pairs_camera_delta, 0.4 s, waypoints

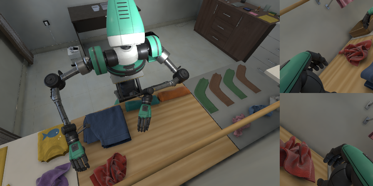R -303 401 750, 29 89 35, 42 22 -88, 42, tips 15 18 124, 21 75 126, 4 76 125, -12 76 121, -28 78 109. L 6 206 828, -9 92 39, 13 -38 92, 70, tips 15 -5 124, 21 -89 125, 4 -89 125, -12 -90 122, -27 -90 109. Base. Camera 1738, 1 -61 -80

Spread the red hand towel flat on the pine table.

R: position x=+9 y=+74 z=-8 rotation rx=+20.3 ry=-17.9 rz=+1.1 grip=+2 thumb thumb_x=+0 thumb_y=+0 thumb_z=+0 index index_x=+0 index_y=+0 index_z=+0 middle middle_x=+0 middle_y=+1 middle_z=+0 ring ring_x=+0 ring_y=+1 ring_z=+0 little little_x=+0 little_y=+1 little_z=+0 | L: position x=+1 y=+0 z=+0 grip=-1 thumb thumb_x=+0 thumb_y=+0 thumb_z=+0 index index_x=+0 index_y=+0 index_z=+0 middle middle_x=+0 middle_y=+0 middle_z=+0 ring ring_x=+0 ring_y=+0 ring_z=+0 little little_x=+0 little_y=-2 little_z=-1 | base forward=+0 left=+0 turn_left=+0.0
